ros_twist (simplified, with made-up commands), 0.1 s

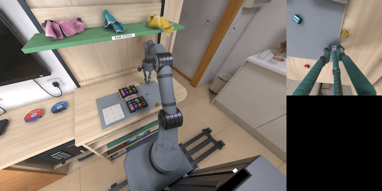R 610 -178 27, 1 0 -100, 58 82 1, 20. Base. Head -24 48. Camera 12 136 581, 61 -28 -74, -41 -91 0

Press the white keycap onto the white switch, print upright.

twist: {linear: {x: 0.000, y: 0.000, z: 0.018}, angular: {x: 0.00, y: 0.00, z: 0.00}}
gripper: {position: 0.013}
cmd_vel: {linear: {x: 0.000, y: 0.000}, angular: {z: 0.00}}
head: {pan: 0.00, tilt: 0.00}
